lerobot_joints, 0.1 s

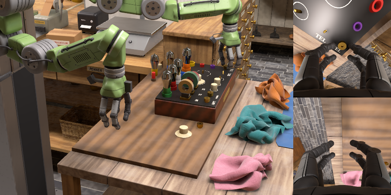R joints 11 -22 91 47 112 157 12, 472 -269 151, 0 0 -100, 0 100 0, 40, tips 18 -28 146, 18 28 146, -18 28 146, -18 -28 146. L joints 21 54 15 28 36 -114 -34, 668 434 108, 6 5 -100, -64 77 0, 31, tips 19 24 146, 18 -24 146, -18 -23 146, -18 23 146. Torso joints 749. Base. Camera 1027 -1399 821, -34 84 -43, 93 37 0
{"right_j1.pos": 10.5, "right_j2.pos": -22.3, "right_j3.pos": 91.0, "right_j4.pos": 47.4, "right_j5.pos": 112.5, "right_j6.pos": 156.6, "right_j7.pos": 12.0, "right_grip.pos": 32, "right_thumb_x.pos": 18.4, "right_thumb_y.pos": -27.9, "right_thumb_z.pos": 146.2, "right_index_x.pos": 18.4, "right_index_y.pos": 27.9, "right_index_z.pos": 146.5, "right_middle_x.pos": -18.4, "right_middle_y.pos": 28.2, "right_middle_z.pos": 146.3, "right_ring_x.pos": -18.4, "right_ring_y.pos": -28.2, "right_ring_z.pos": 146.4, "left_j1.pos": 21.5, "left_j2.pos": 54.2, "left_j3.pos": 14.8, "left_j4.pos": 27.9, "left_j5.pos": 36.1, "left_j6.pos": -113.6, "left_j7.pos": -34.2, "left_grip.pos": 25, "left_thumb_x.pos": 18.8, "left_thumb_y.pos": 23.6, "left_thumb_z.pos": 146.3, "left_index_x.pos": 18.4, "left_index_y.pos": -23.8, "left_index_z.pos": 146.2, "left_middle_x.pos": -18.4, "left_middle_y.pos": -23.5, "left_middle_z.pos": 146.2, "left_ring_x.pos": -18.4, "left_ring_y.pos": 23.3, "left_ring_z.pos": 146.3, "t1.pos": 749.2, "forward.pos": 0.0, "left.pos": 0.0, "turn_left.pos": 0.0}

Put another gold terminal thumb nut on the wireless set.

{"right_j1.pos": 10.5, "right_j2.pos": -22.3, "right_j3.pos": 90.8, "right_j4.pos": 47.5, "right_j5.pos": 112.5, "right_j6.pos": 156.6, "right_j7.pos": 12.0, "right_grip.pos": 32, "right_thumb_x.pos": 18.4, "right_thumb_y.pos": -28.1, "right_thumb_z.pos": 146.3, "right_index_x.pos": 18.4, "right_index_y.pos": 28.2, "right_index_z.pos": 146.5, "right_middle_x.pos": -18.4, "right_middle_y.pos": 28.5, "right_middle_z.pos": 146.5, "right_ring_x.pos": -18.4, "right_ring_y.pos": -28.5, "right_ring_z.pos": 146.5, "left_j1.pos": 21.4, "left_j2.pos": 53.8, "left_j3.pos": 17.6, "left_j4.pos": 24.3, "left_j5.pos": 34.4, "left_j6.pos": -113.4, "left_j7.pos": -5.9, "left_grip.pos": 25, "left_thumb_x.pos": 18.8, "left_thumb_y.pos": 23.4, "left_thumb_z.pos": 146.3, "left_index_x.pos": 18.4, "left_index_y.pos": -24.4, "left_index_z.pos": 146.2, "left_middle_x.pos": -18.4, "left_middle_y.pos": -23.6, "left_middle_z.pos": 146.1, "left_ring_x.pos": -18.4, "left_ring_y.pos": 22.9, "left_ring_z.pos": 146.2, "t1.pos": 749.6, "forward.pos": -0.1, "left.pos": 0.0, "turn_left.pos": 0.0}
